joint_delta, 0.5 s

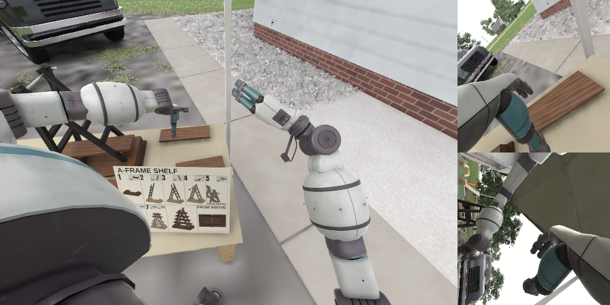R joints 47 8 -37 108 111 -39 -116, 588 257 1189, 48 88 -3, -64 38 66, 64, tips 21 16 153, 34 100 154, 9 100 154. L joints 39 81 -43 98 39 -59 70, 592 693 854, -10 9 -99, -76 -65 1, 119, tips 22 14 152, 30 -130 153, 6 -131 154. Torso joints 509. Base. Head 34 50. Camera 159 43 1475, 53 35 -77, 55 -83 0

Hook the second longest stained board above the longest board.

R500500500500501499499501t500500500i500500500m500499500 L596368493407457446426500t500499500m500500500 B500500500
